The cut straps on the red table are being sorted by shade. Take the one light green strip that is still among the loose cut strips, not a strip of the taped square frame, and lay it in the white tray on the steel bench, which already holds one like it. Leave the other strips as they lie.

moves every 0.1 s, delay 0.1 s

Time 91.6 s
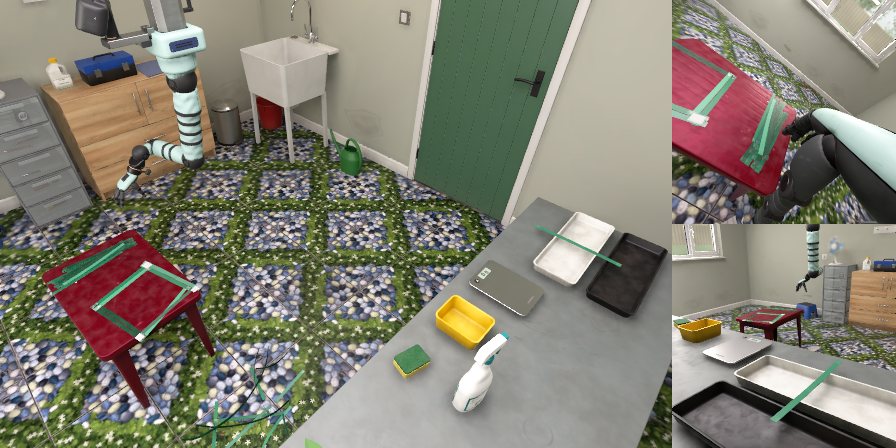C540 R254788640500600500429500430096t515488623i526605624m505606625r484606622l460602603e337735649

hold
Rm500498500
Rm500481499r501490501l500498501
Rm500456485r504458494l505476507
Rm500446462r505437467l511447495
Ri500499500m500461457r503451447l512441467
Rm500484471r501480455l507464454
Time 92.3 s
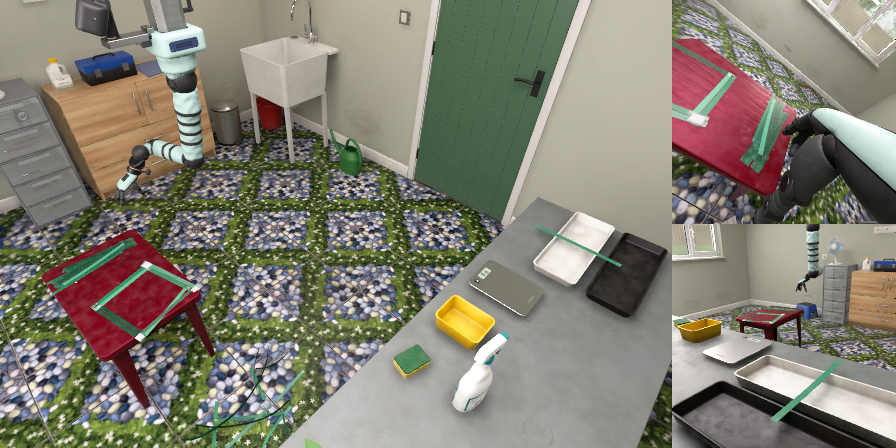C540 R254788640500600500429500430080t515488623i526605624m505560608r488560612l467572609e337735649

Rm500496488l501491467
Ri500501500m500499494r500500493l499502486
Rm500500495r500500498l500501494
R500502500m500500497
R500507500e500507500
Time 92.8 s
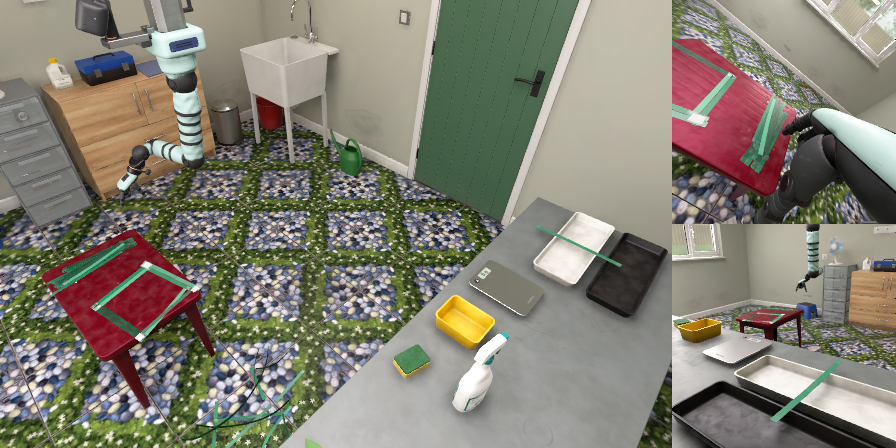C540 R254788640500600500429500430072t515488623i526605624m505543576r489540566l473538561e337735649

R500514500e500515500
R500520500e500520500
R500525500e501521499
R500525500e502521499
R500521500e501520500
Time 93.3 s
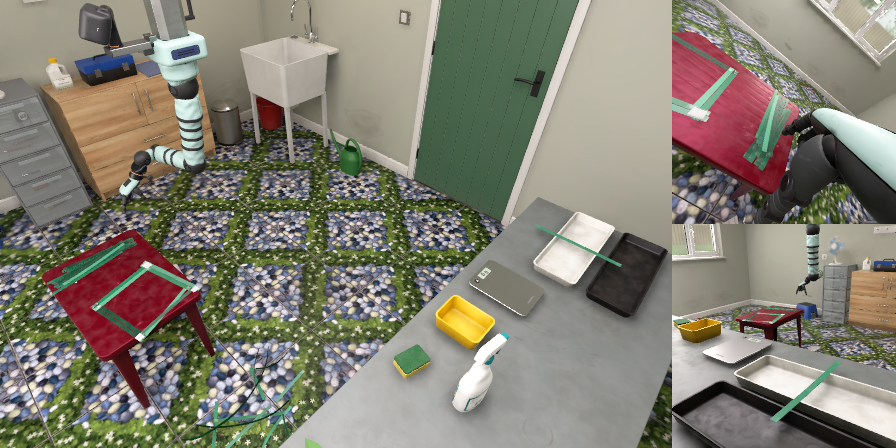C540 R254797640500600500429500430072t515488623i526605625m505544574r489540566l473537560e338743649

R500519500e500520500
R500521500e501520500
R500519500e500520500
R500519500e500520500
R500519500e500520500
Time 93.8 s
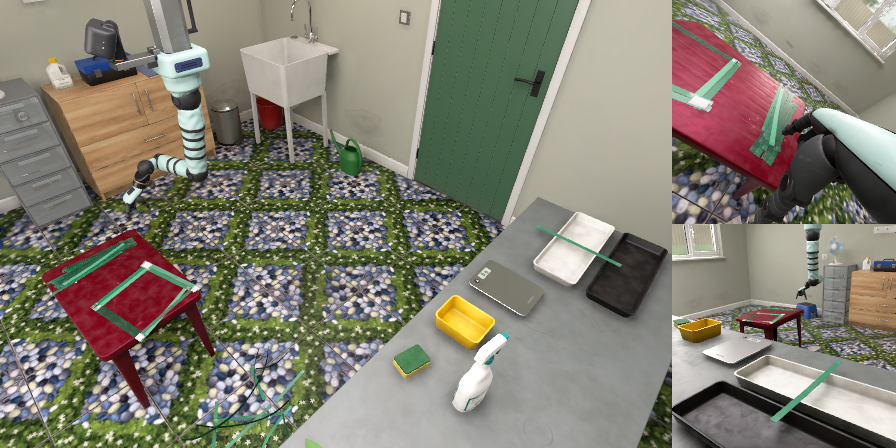C540 R254809640500600500429500430072t515488623i526605625m505544574r489540566l473537560e338754649

R500520500e500520500
R500520500e500520500
R500517500e499520501
R500511500e498518501
hold
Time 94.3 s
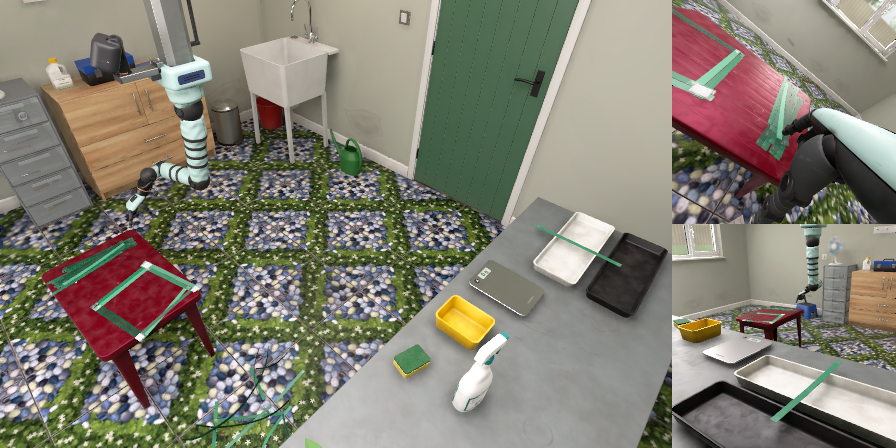C540 R254819640500600500429500430072t515488623i526605625m505544574r489540566l473537560e338765649

hold
hold
hold
R499501499500501500500
R491503494500505500500t500503501i500496501
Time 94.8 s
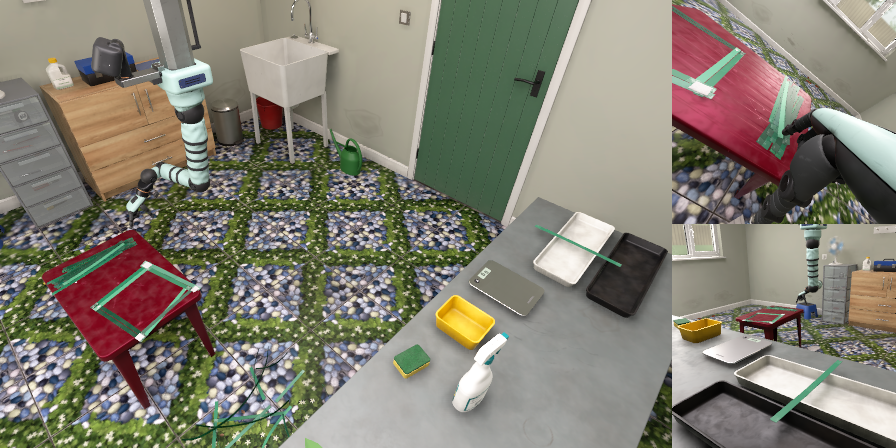C540 R254820640500600500429500430072t515488623i526605625m505544574r489540566l473537560e337768649

R483505488499509499500t500507501i499493501
R476506483499513499500t500510501i499491501
R470507480499517499500t500511500i499491500
R470508478499518499500t500510498i499490497
R470508479499518500500t500510493i499490493
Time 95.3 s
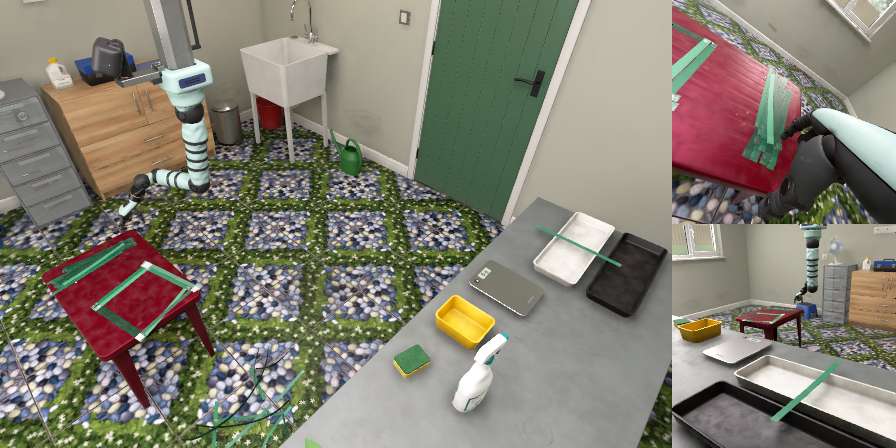C540 R243823633502600498416501445055t515499624i525594626m505544574r489540566l473537560e338768646

R471507480499518500500t500510489i499490489
R473507479500518500500t500510486i499491487
R474506479500519500500t500510491i499491491
R476506478500519500500t500510496i499491496
R478505479500518500500t500510499i499490499
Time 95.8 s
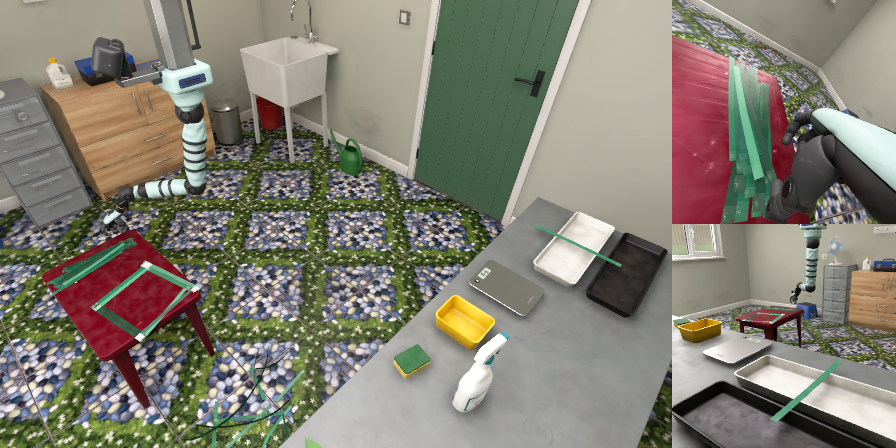C540 R228827622503600495403502476029t515516610i524576610m505544574r489540566l473537560e333767642

R479504478500518500500t500505500i499495500
R481503478501519500500i499495500
R483502477501519500500i500496500
R486501477501518499500t500501500
R488500478501518499500t500503499
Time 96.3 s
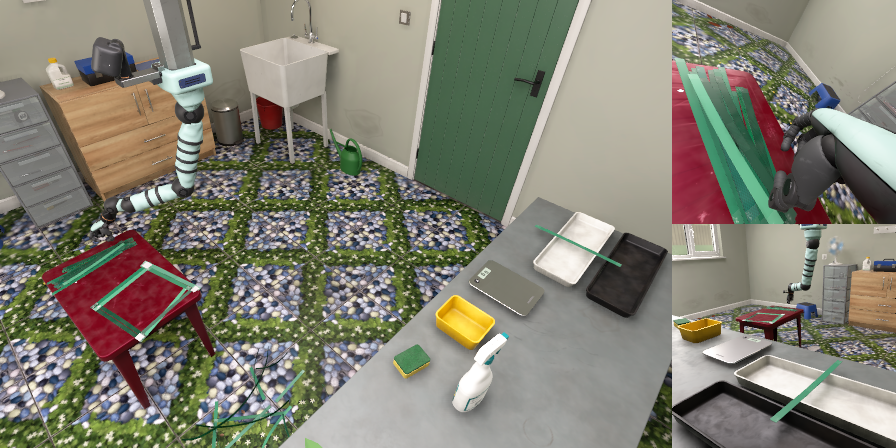C540 R217829610503600494401503512015t515524609i523566610m505544574r489540566l473537560e321764633

R490500478502518499500
R494500479502518499500t500502499i500497499m500500499r500500499l500500499
R497500479502518499500t500499500i500501500m500500499r500500499l500501500
R500500481502517499500t500499500i500501500m500500501l500501500
R502499483502515499500t500501500m500500501r500500501l500500501
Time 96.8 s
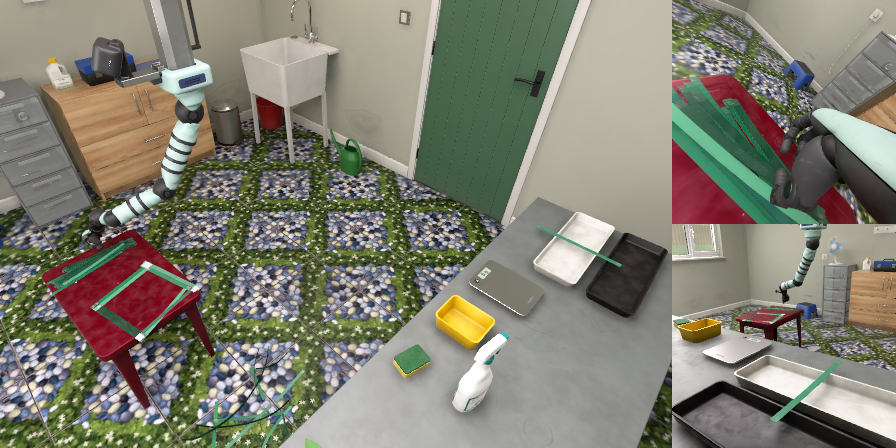C540 R213829598503600495411505545011t516527608i522563609m505544574r489540566l473538559e307755617

R503498487502513499500t500502500l500499500
R503498491501510499500
R503499494501507499500
R502500498
hold
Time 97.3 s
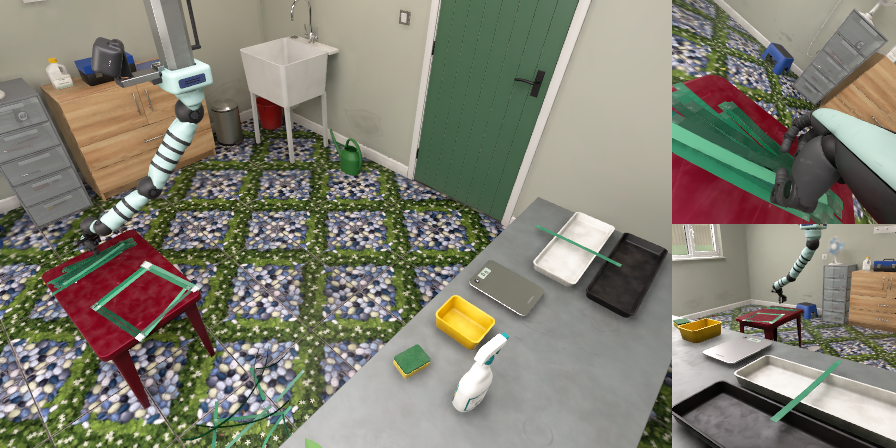C540 R214829592503600497423504564011t516528608i522564609m505543575r489540566l473537559e299745605

R500500500
hold
R501501501
R505508509500501500500
R510515517500503500500
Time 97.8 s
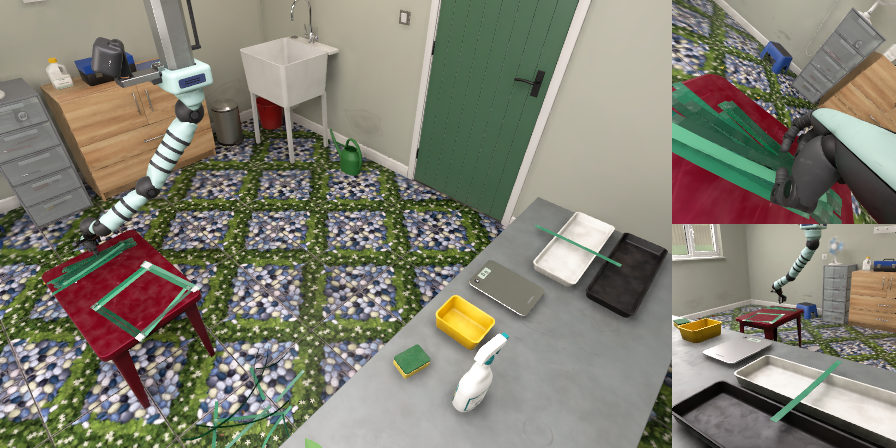C540 R214829591503600497423505564011t516528608i522564609m505543575r489540567l473537559e299745605

R512518520500503500500
R512518520500502500500
R511518519500502500500
R510518518500502500500
R507515512
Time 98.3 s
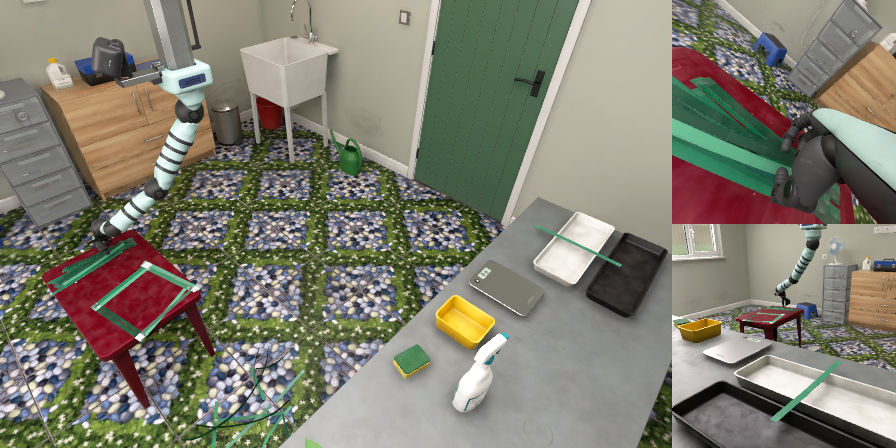C540 R220838602504600497427505568011t516528608i522564609m505543575r489540567l473537559e304751611

R503512506
R501510502
R500506500
R500504500500501500500
R501504500
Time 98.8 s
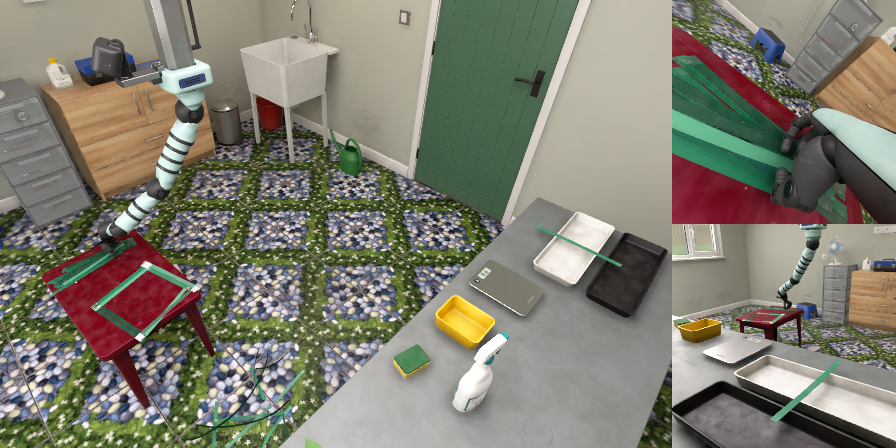C540 R222844605503600497427504568010t516528608i522564609m505543575r489540567l473537559e305752613

Ri500501502
Rt500500501i500502502
Ri500502503
Ri500503503
Rt500501501i500501502
R503503500502499501500t500505500i500497501
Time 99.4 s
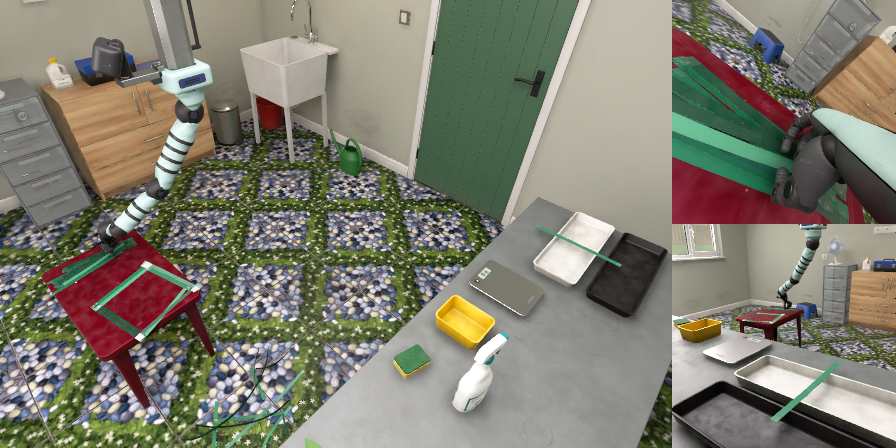C540 R222844605503600497428504569009t515529608i522563609m505543575r489540567l473537559e304752612

R503502499503499503500i500496501
R503502500502500502500i500496501
R502502501t500497500i500500501
Rt501500500i500498499m500500499r500500499
Rt501502499i500497498m500500497r500500497l500500498
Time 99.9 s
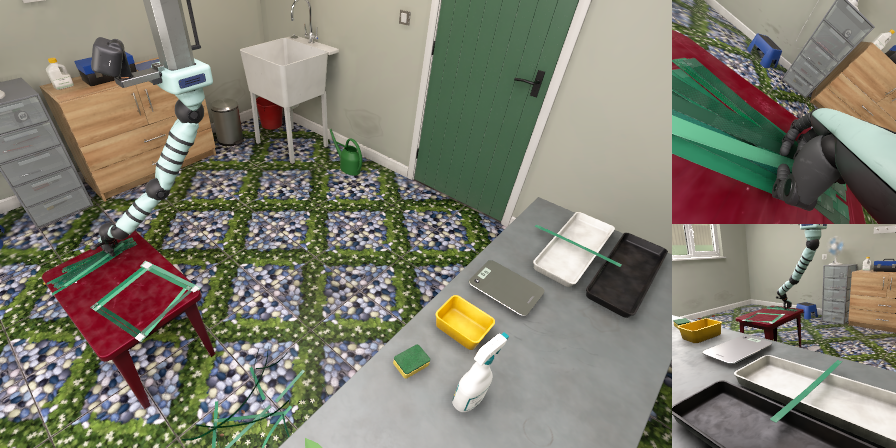C540 R222844605499600499427500569004t515533608i522559609m505543575r489540567l473537559e305752611

Rt500504500i500497499
Rt500503500i500497499m500500497r500500497l500500497
Rm500500497r500500497
Ri500496499m500500497r500500497l500500498
Rt500503500m500500497r500500497l500500498
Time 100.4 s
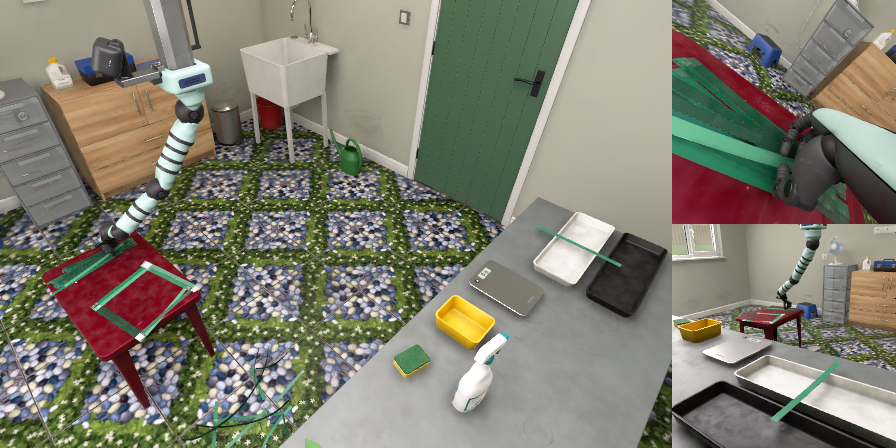C540 R222844605500600499428500569003t516533607i522558609m505544570r489540562l473537556e305752611

hold
Rm500500497r500501498l500501498
R501501500
R501499500
R501497501t500503499m500501498r500501499l500501499
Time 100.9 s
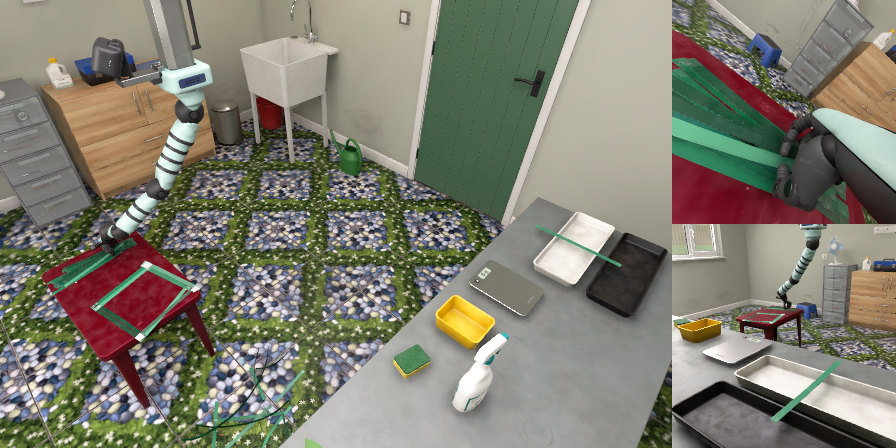C540 R222844605500600499428500569002t516533608i522558609m505544566r488541559l473538553e305752611

R501494501
R500491500
R500488499
R500485499
R500484500
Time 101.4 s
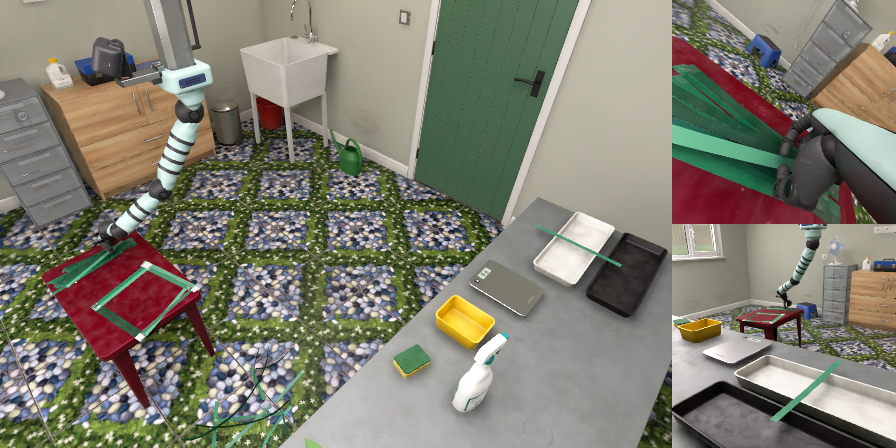C540 R222840605500600500427500569003t515533608i522557609m505545564r488542558l473539553e307753613

R500483500
R500484500
R499487500
R499493500
hold
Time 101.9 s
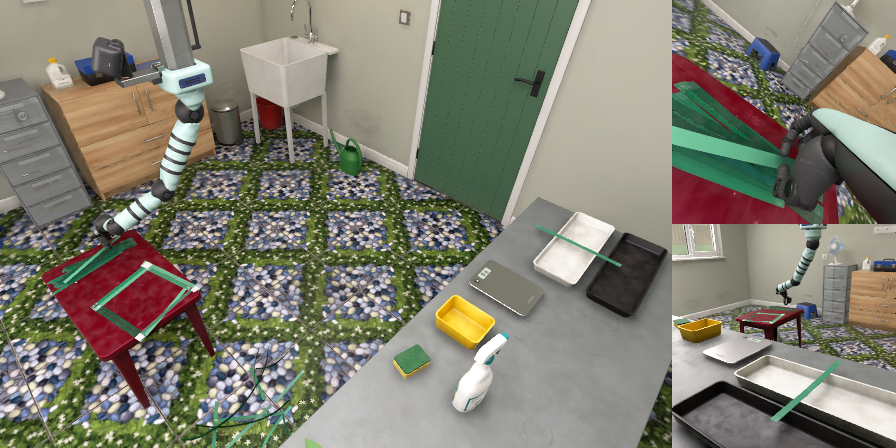C540 R222832605500600500427500569003t515533608i522557609m505545564r488542558l473539553e309755613

R500499500
hold
R499499499
R493490496501497500500
R485479492501493500500
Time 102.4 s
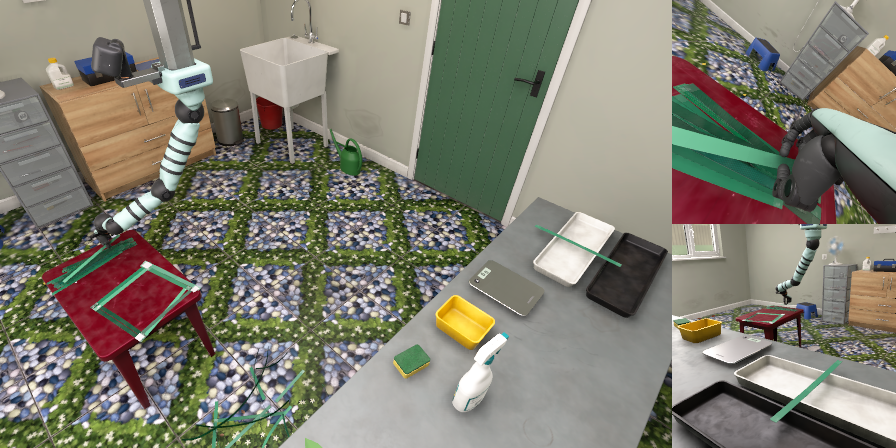C540 R222831605500600500427500569003t515533608i522557609m505545564r488542558l473539553e309754613

R477469488500490499500
R473463486500489499500
R472459484500488500500
R474458484500487500500
R475457486500487500500
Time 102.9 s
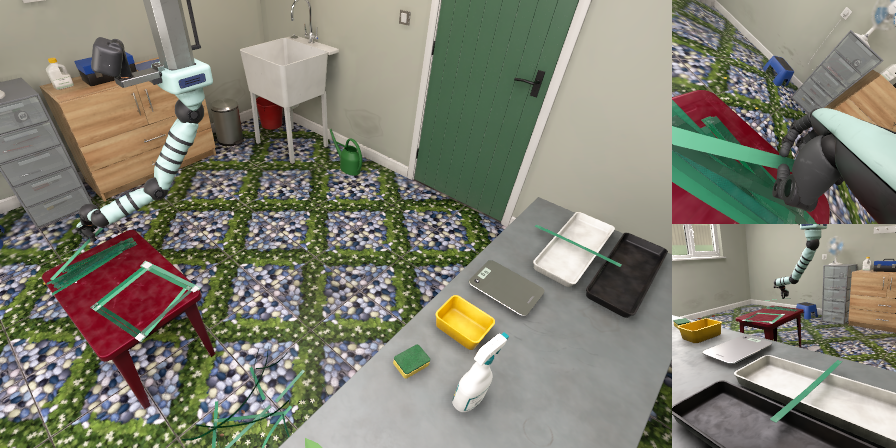C540 R210813598500600500416500554003t515533608i522557609m505545564r488542558l473539553e303750611

R475457487499487500500
R476456486499487500500
R478455487500487500500
R479454488500487500500
R479455488500487500500
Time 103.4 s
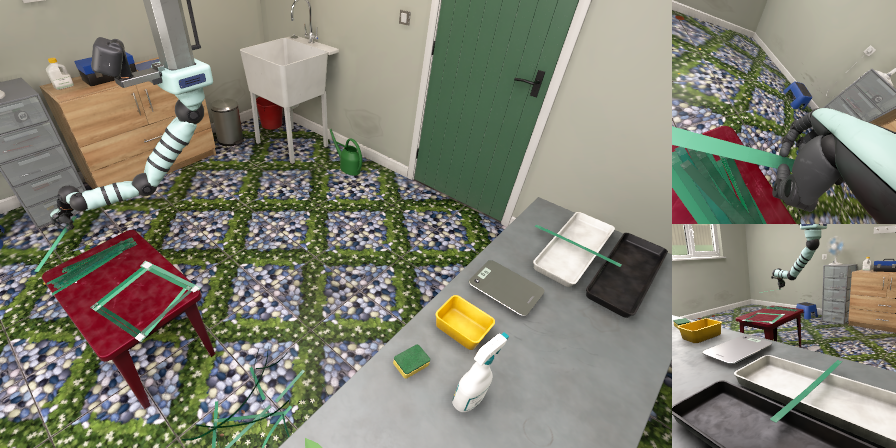C540 R196789591500600500405500531003t515533608i522557609m505545564r488542558l473539553e293742607

R480454489500486500500
R482453489499486500500
R484452490499487501500
R485453490500487501500
R487458491500488500500
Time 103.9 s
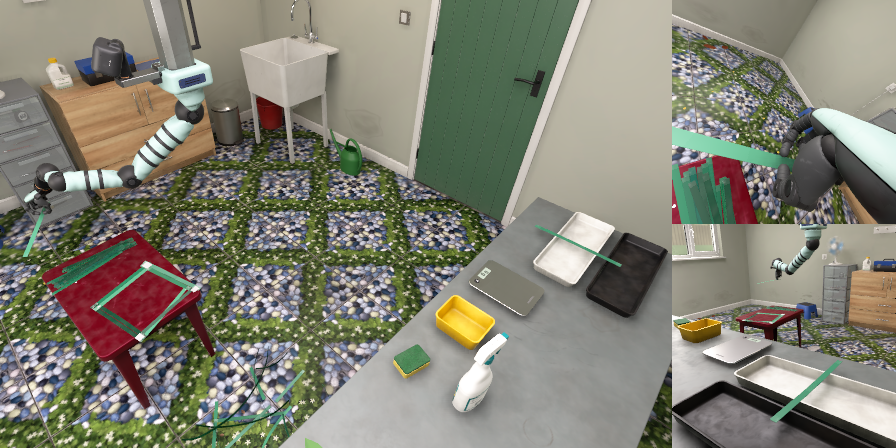C540 R186763585500600500400500505003t515533608i522557609m505545564r488542558l473539553e283730605

R490465494500490500500
R493473496500492501500
R496481497500495501500
R498490498
R499497499500499500500
